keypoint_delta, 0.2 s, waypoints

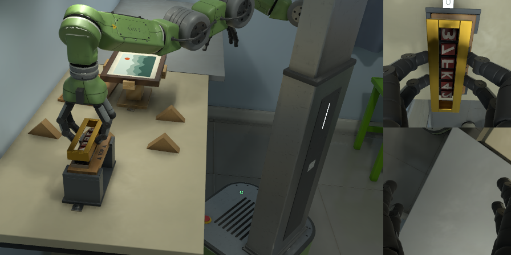R 158 574 1615, 0 100 0, -88 1 -48, 126, tips 18 -74 147, 18 74 147, -18 74 147, -18 -74 147. L -197 537 827, 0 100 0, 100 0 -4, 41, tips 18 29 146, 18 -28 146, -18 -29 146, -18 28 146. Base. Camera 672, 4 52 86, 100 -9 0

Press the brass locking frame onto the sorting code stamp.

R500501500501500500501500501 L501509501485500499515500498t500479493i500533487m500533487r500468488 B500500500
